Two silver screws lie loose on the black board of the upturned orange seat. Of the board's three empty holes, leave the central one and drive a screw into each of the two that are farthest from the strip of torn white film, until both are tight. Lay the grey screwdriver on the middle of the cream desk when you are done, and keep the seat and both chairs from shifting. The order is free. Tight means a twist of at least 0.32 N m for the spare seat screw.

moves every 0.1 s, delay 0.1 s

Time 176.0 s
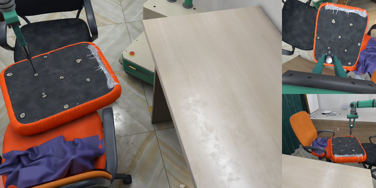C552 R375707482500600500530500405035e411622571

R500502500500560500500e500501500
R500502500500560500500e500502500
R501502500500560500500e500502501
R501502500500560500500e500502501
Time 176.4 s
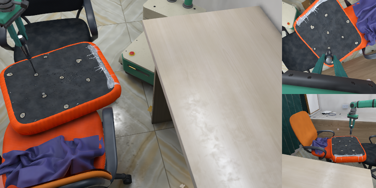C552 R375707482500600500456500410035e411622570

R500502500500561500500e500501501
R500502500499561500500e500501501
R500502500500560500500e500502501
R500502500500560500500e500502500
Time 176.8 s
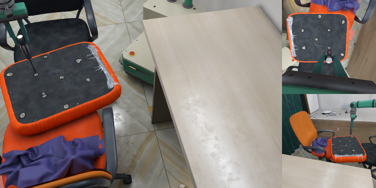C552 R375707482500600500402500479035e411622571

R500502500500560500500e500502501
R500502500500560500500e500502501
R500502500500561500500e500502501
R501502500500561500500e500501501
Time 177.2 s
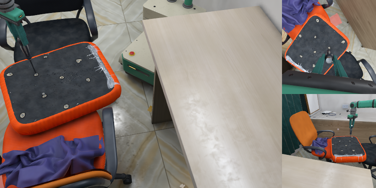C552 R375707482500600500429500571035e411623571

R501502500500560500500e500502501
R500502501500559500500e500502501
R500502501500558500500e500502501
R500502500500559500500e500502500
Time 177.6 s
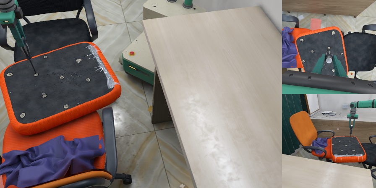C552 R375707482500600500509500600035e411623571

R501502500500560500500e500502500
R501502500500560500500e500502500
R500502500500558500500e500502500
R500502500500540499500e500502500
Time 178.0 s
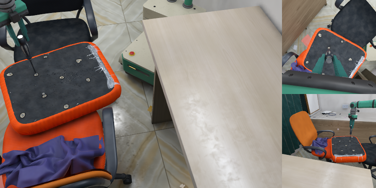C552 R375707482500600500583500556035e411623571

R500502500500517500500
R501502500500505500500
hold
hold
